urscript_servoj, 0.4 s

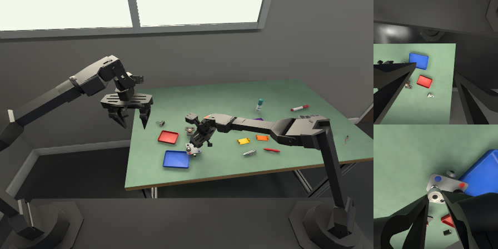R joints 47 35 78 1 49 0, 436 -59 54, 19 23 -95, -73 68 2, 23. L joints 49 5 73 4 101 42, 300 171 315, -4 -6 -100, 13 99 -7, 66. Camera -124 0 712, 73 0 -68, 0 -100 0
servoj([0.8250, 0.6176, 1.3699, 0.0182, 0.8530, -0.0037]) # right
rq_move(167) # right
servoj([0.8569, 0.0859, 1.2680, 0.0733, 1.7645, 0.7352]) # left
rq_move(0) # left

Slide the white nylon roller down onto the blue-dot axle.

servoj([0.8251, 0.6207, 1.3726, 0.0209, 0.8444, -0.0037]) # right
rq_move(184) # right
